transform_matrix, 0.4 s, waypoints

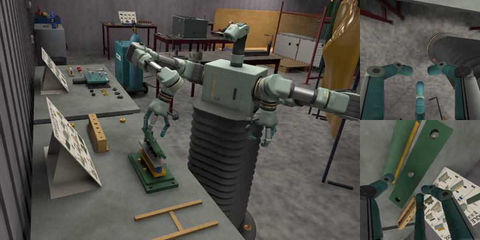R 507 -145 197, 33 -21 -92, 79 -48 39, 44, tips 0 -67 147, 10 6 147, -10 6 147. L 330 287 225, 0 1 -100, 13 -99 -1, 34, tips 0 25 133, 21 -12 132, -22 -12 133. Base. Camera 1349 572 753, -76 -51 -41, -58 81 7
right matrix: 0.520 0.788 0.329 0.507 0.854 -0.476 -0.212 -0.145 -0.010 0.391 -0.920 0.197; gripper: 0.044; thumb: 0.000 -0.067 0.147; index: 0.010 0.006 0.147; middle: -0.010 0.006 0.147
left matrix: 0.992 0.130 -0.004 0.330 0.130 -0.991 0.008 0.287 -0.003 -0.008 -1.000 0.225; gripper: 0.034; thumb: 0.000 0.025 0.133; index: 0.021 -0.012 0.132; middle: -0.022 -0.012 0.133
base: 0.000 0.000 0.000

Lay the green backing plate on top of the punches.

right matrix: 0.531 0.668 0.522 0.505 0.847 -0.401 -0.349 -0.122 -0.024 0.627 -0.778 0.197
left matrix: 0.992 0.130 -0.004 0.330 0.130 -0.991 0.008 0.287 -0.002 -0.009 -1.000 0.225; gripper: 0.033; index: 0.022 -0.012 0.132; middle: -0.021 -0.012 0.133
